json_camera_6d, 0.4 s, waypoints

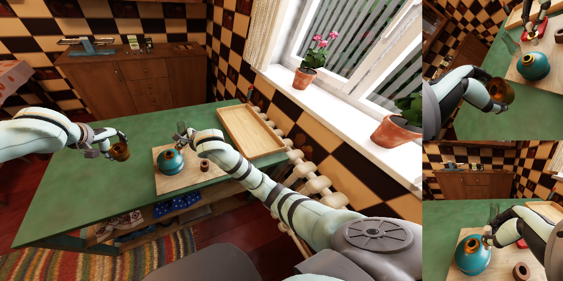R -122 8 538, -70 42 58, 12 -72 68, 11, tips 12 25 104, 17 49 106, 3 49 105. L -311 31 469, -5 67 74, -18 72 -67, 51, tips 12 -7 105, 18 -71 105, 3 -70 106. Base. Camera 1327, 5 -67 -74
{"right": {"position": [-0.122, 0.008, 0.538], "rotation": [-0.704, -0.546, -0.455, 0.123, -0.724, 0.678], "gripper": 0.011, "thumb": [0.012, 0.025, 0.104], "index": [0.017, 0.049, 0.106], "middle": [0.003, 0.049, 0.105]}, "left": {"position": [-0.311, 0.031, 0.469], "rotation": [0.983, 0.164, -0.084, -0.178, 0.724, -0.667], "gripper": 0.051, "thumb": [0.012, -0.007, 0.105], "index": [0.018, -0.071, 0.105], "middle": [0.003, -0.070, 0.106]}, "base": [0.000, 0.000, 0.000]}

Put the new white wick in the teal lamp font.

{"right": {"position": [-0.172, 0.002, 0.539], "rotation": [-0.702, -0.551, -0.452, 0.132, -0.724, 0.677], "gripper": 0.000, "thumb": [0.014, 0.035, 0.101], "index": [0.017, 0.040, 0.103], "middle": [0.003, 0.046, 0.103]}, "left": {"position": [-0.310, 0.031, 0.469], "rotation": [0.983, 0.164, -0.084, -0.178, 0.724, -0.667], "gripper": 0.036, "thumb": [0.014, -0.024, 0.103], "index": [0.018, -0.059, 0.104], "middle": [0.003, -0.065, 0.104]}, "base": [0.000, 0.000, 0.000]}
